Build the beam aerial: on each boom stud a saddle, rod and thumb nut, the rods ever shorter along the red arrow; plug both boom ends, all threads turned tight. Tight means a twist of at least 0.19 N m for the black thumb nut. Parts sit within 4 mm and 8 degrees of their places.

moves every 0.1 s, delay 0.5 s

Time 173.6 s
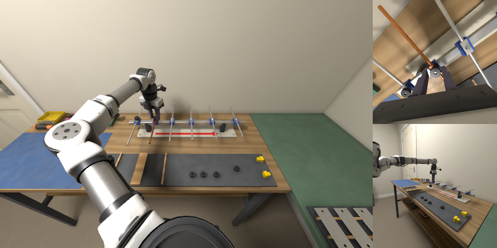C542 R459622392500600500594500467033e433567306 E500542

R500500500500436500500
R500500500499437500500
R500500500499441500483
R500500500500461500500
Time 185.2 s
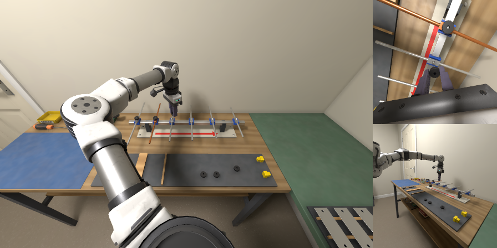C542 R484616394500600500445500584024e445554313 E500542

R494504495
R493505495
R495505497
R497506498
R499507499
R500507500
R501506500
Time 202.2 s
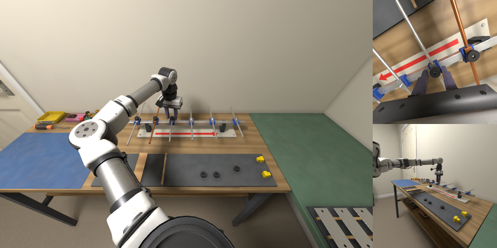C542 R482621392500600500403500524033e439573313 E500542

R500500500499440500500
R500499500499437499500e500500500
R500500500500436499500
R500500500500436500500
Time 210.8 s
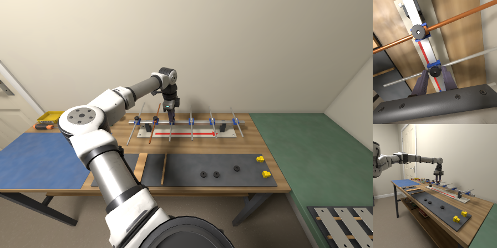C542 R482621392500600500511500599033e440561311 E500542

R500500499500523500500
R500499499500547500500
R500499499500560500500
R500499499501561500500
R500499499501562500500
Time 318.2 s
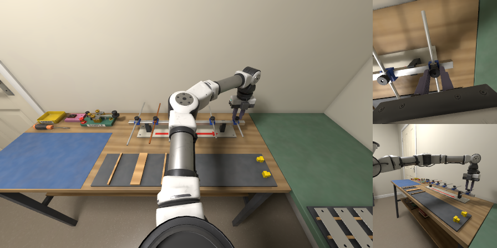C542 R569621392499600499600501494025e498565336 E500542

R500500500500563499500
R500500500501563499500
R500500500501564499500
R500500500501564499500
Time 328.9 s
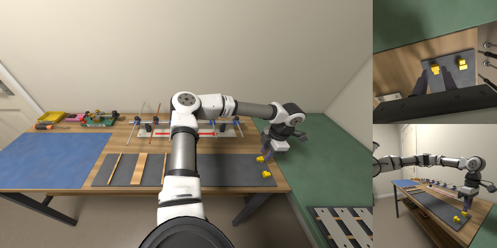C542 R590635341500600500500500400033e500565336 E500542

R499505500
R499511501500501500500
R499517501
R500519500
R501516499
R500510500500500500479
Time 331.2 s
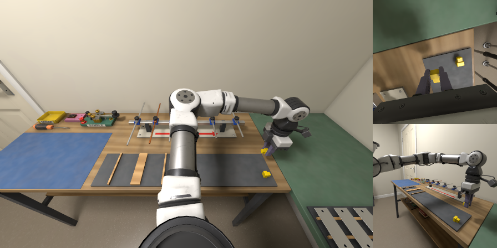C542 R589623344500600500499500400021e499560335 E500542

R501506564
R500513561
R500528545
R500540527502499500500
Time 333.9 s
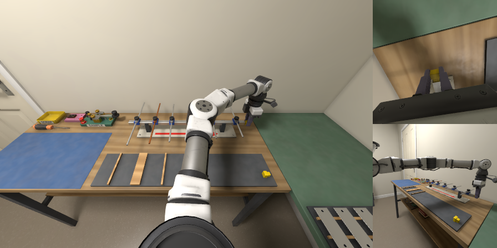C542 R585631392501600500499500400021e512571337 E500542

hold
hold
R492500500
R497500500
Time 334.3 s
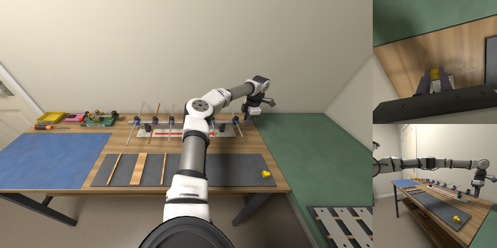C542 R583631392502600500499500400021e510571337 E500542

R500500500
R501500500
hold
hold
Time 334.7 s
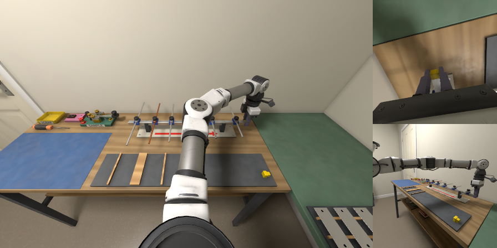C542 R583631392502600500500500400021e509571337 E500542

hold
hold
hold
R500500500500500500514
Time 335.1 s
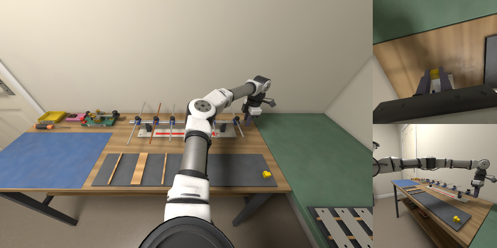C542 R584631392501600500500500400021e512572337 E500542

hold
hold
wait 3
R500499500
R500490500
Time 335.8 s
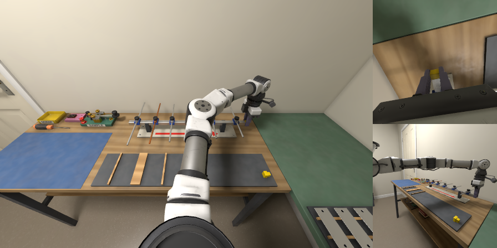C542 R584631392500600499500499400028e512572337 E500542

R500478498
R500465488
R500461475
R500469459
R500483446500501501500
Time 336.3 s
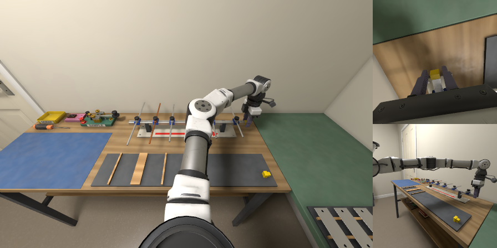C542 R584631392500600499500499400035e512572337 E500542

R500494438
R500498436
R500500436
R501501436
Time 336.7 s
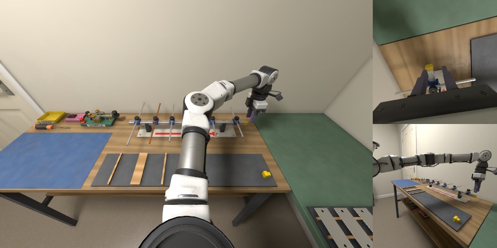C542 R584617385500600500500500400035e510565336 E500542

R501501436499501500500
R501503437
R500513441
R501525448
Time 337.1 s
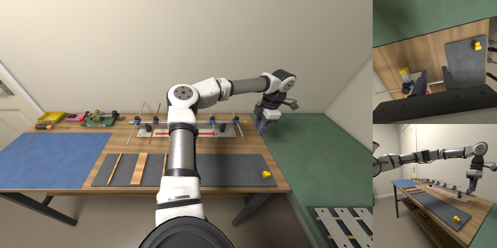C542 R584614358500600501499501400035e497558334 E500542

R501538464
R501544481
R500538494
R500525499
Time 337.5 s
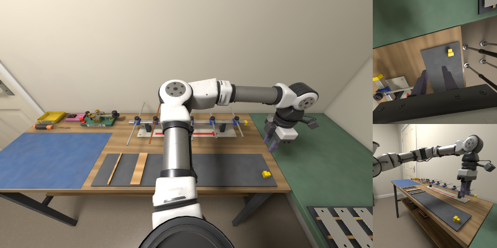C542 R584615336500600500498500400035e494555333 E500542

R500512500
hold
hold
hold
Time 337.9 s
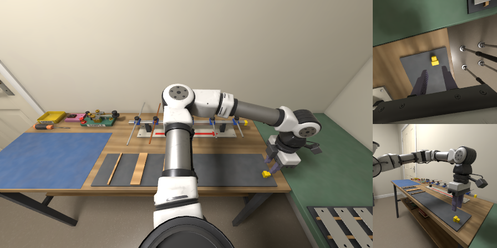C542 R584632323500600500498500400035e495560335 E500542

hold
hold
hold
R500506499
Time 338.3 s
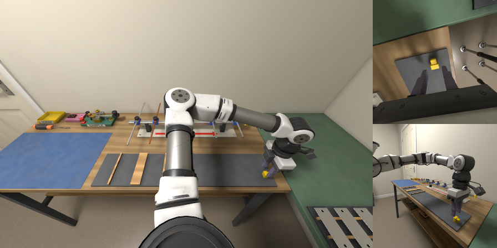C542 R584635323500600500498500400035e496562335 E500542

R501513499
R501518499
R500519501
R499516501
R500511500500500500477
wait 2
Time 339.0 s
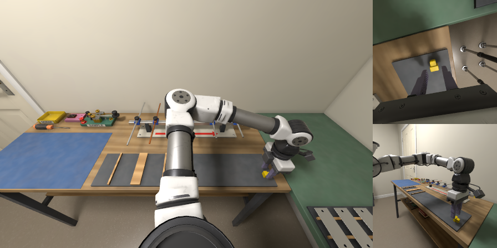C542 R585639322500600500498500400035e496564336 E500542

hold
hold
hold
hold
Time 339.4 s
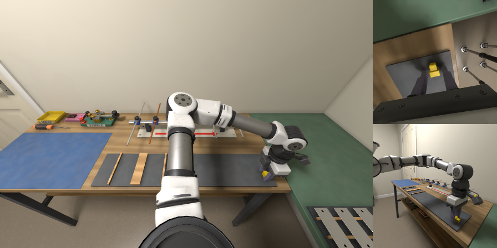C542 R585644323500600500498500400035e497566336 E500542

hold
R500489500
R500475500
R500457500
R497446501
R484444506
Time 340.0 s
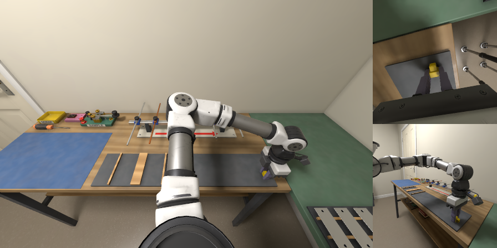C542 R585644323500600500498500400021e497566336 E500542

R469452512
R453470519
R444486523
R440497525
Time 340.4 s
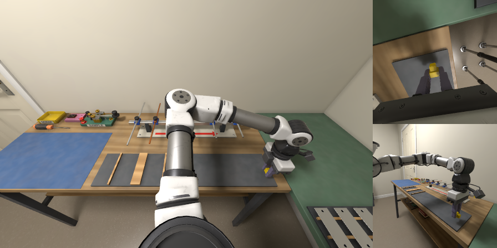C542 R585632323500600500498500400021e495558335 E500542

R439499525
R439500525
R439500525
R439501525
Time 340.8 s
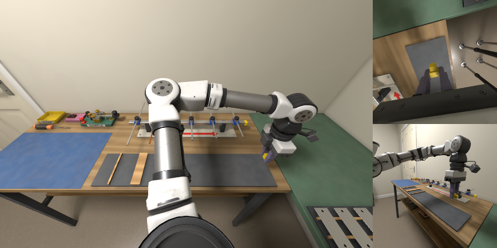C542 R571615328500600500498500400021e477553330 E500542

R439501525
R439500525501499500500
R439500525
R440500525
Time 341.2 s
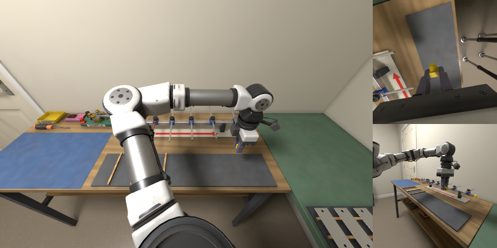C542 R546614338501600499498499400021e454556320 E500542

R440500525
R439500525
R439500525
R440500525
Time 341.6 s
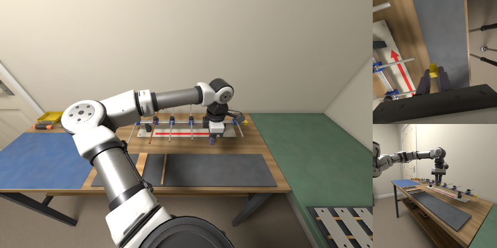C542 R525614347501600499499499400021e441559311 E500542

R440500525
R439500525
R439500525
R439500525
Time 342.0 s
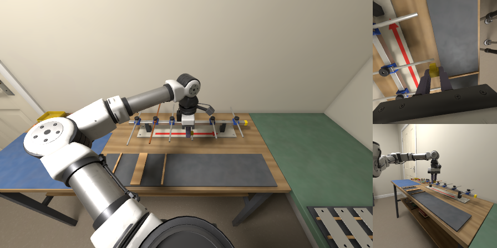C542 R500614358501600500499500400021e430562300 E500542

R440500525
R440500525
R440500526
R439500526
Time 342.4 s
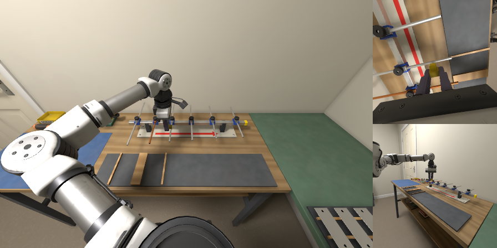C542 R472615369501600499499499400021e424566292 E500542

R440500526
R440503525501500501500
R444510525
R458525519
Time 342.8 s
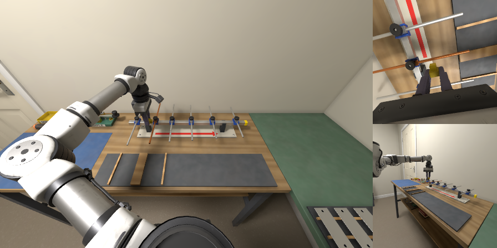C542 R447615379501600499499499400021e424567293 E500542

R475538513
R489538506
R497528503
R501514501501500500500
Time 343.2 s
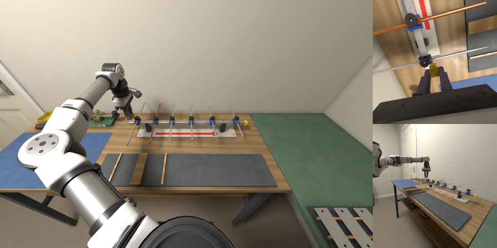C542 R426615388501600499499499400021e427568299 E500542

hold
hold
R500500500
hold
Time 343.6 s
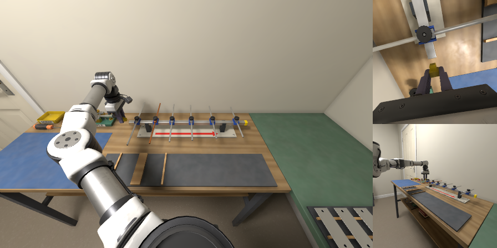C542 R413627393500600499499499400021e431575305 E500542

hold
hold
R502499499
R504498498
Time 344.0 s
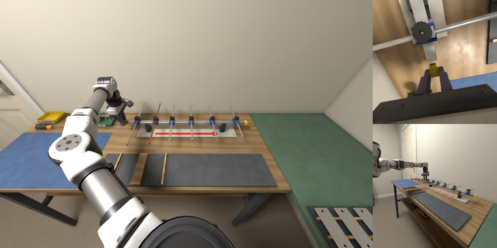C542 R413631393500600500499500400021e430576304 E500542

R504498498
R504499498
R505500499
R507500500
R508500500
R509500500
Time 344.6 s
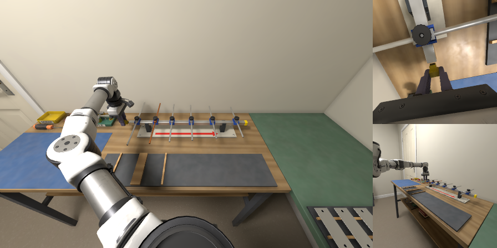C542 R414631393500600500499500400021e430576303 E500542

R511499500
R511498500
R512498500
R514498500
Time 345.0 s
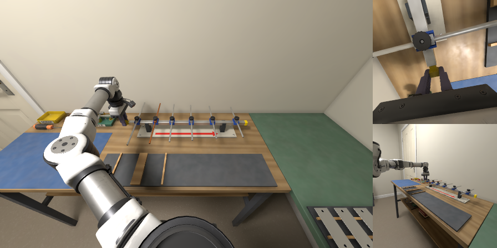C542 R416631392500600500500500400021e429576302 E500542

R515498500
R516498500
R514498500
R512498500
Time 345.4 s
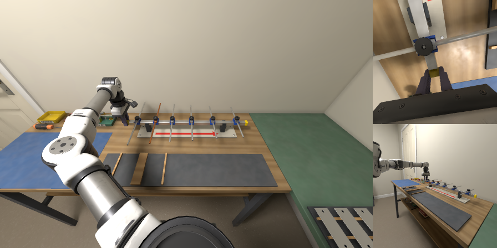C542 R418631392499600500500500400021e429576302 E500542

R508498500
R503498500
R500498500
R499498500
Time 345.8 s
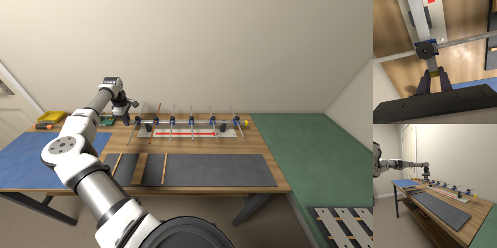C542 R420631392498600500500500400021e429576302 E500542

hold
R500498500
hold
hold
R500499500
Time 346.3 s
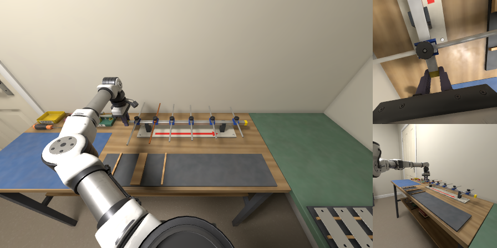C542 R419631392499600500499500400021e429576302 E500542

R501499500500500500514
hold
hold
R500500500
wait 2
R500499500
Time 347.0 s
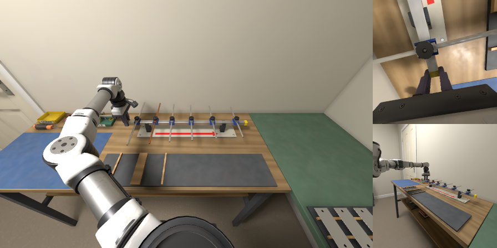C542 R419631392500600500499500400021e429576302 E500542

R500491500
R500480500
R500466500
R501456498500500500535
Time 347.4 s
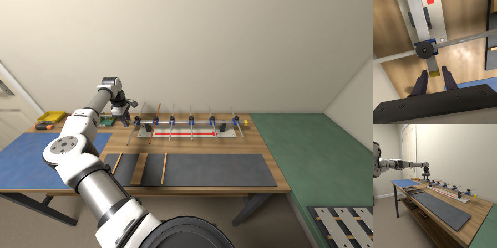C542 R419631392500600500499500400035e429576302 E500542

R500451489
R500454477
R499469466
R499484463
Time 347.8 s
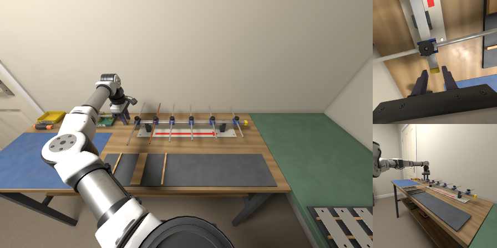C542 R419626392500600500499500400035e429574303 E500542

R499495469
R500498479
R500500489
hold
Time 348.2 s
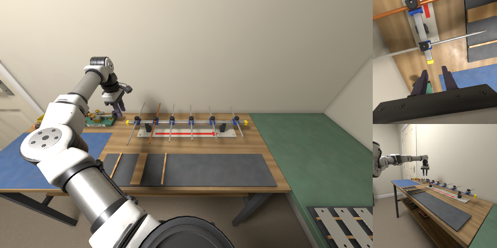C542 R419606385500600500499500400049e426564296 E500542

hold
hold
hold
hold
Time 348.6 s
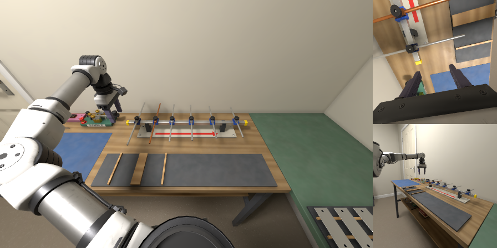C542 R419605376500600500499500400070e422563287 E500542

hold
hold
hold
hold
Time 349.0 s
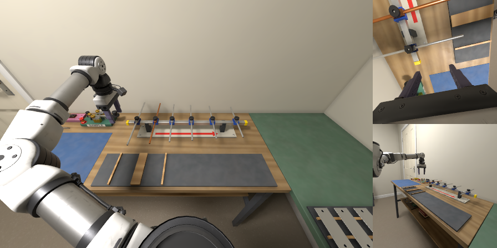C542 R419605375500600500499500400070e421563286 E500542

hold
hold
hold
hold
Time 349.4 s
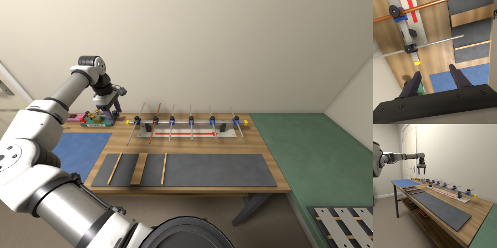C542 R419605375500600500499500400070e421563286 E500542

done
